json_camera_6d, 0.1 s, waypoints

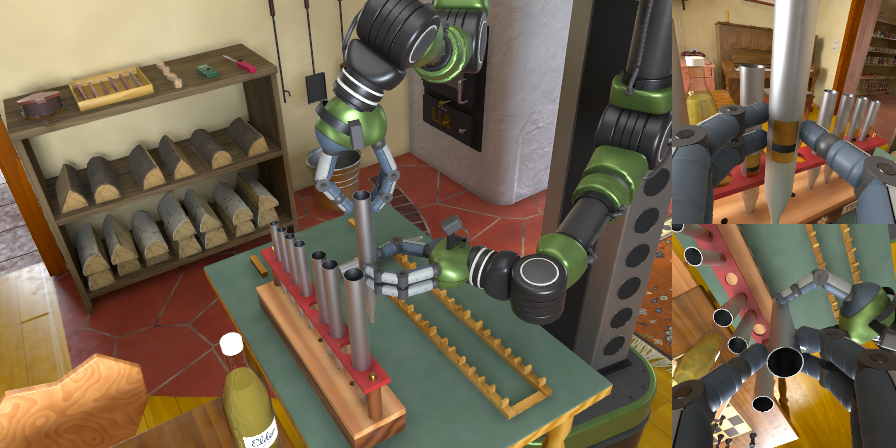R 35 -33 798, 14 81 57, 98 -21 6, 20, tips 0 -20 146, 12 17 147, -12 16 147. L 54 63 864, -100 6 2, -2 -56 83, 20, tips 0 19 144, 12 -18 146, -12 -18 146. Base. Camera 767, -8 -82 -56
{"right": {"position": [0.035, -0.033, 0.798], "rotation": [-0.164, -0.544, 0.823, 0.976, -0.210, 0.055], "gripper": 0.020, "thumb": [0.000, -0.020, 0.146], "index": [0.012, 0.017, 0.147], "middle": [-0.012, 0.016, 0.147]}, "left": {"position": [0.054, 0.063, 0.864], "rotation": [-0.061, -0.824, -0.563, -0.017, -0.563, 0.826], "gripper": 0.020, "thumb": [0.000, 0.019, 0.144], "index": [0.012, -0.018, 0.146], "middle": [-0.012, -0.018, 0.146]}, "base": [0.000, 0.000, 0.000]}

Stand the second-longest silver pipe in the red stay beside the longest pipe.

{"right": {"position": [0.032, -0.034, 0.798], "rotation": [-0.164, -0.548, 0.820, 0.976, -0.213, 0.053], "gripper": 0.002, "thumb": [0.000, -0.009, 0.141], "index": [0.012, 0.009, 0.144], "middle": [-0.012, 0.010, 0.144]}, "left": {"position": [0.051, 0.062, 0.863], "rotation": [-0.061, -0.825, -0.562, -0.017, -0.562, 0.827], "gripper": 0.022, "thumb": [0.000, 0.021, 0.144], "index": [0.012, -0.020, 0.146], "middle": [-0.012, -0.020, 0.146]}, "base": [0.000, 0.001, 0.000]}
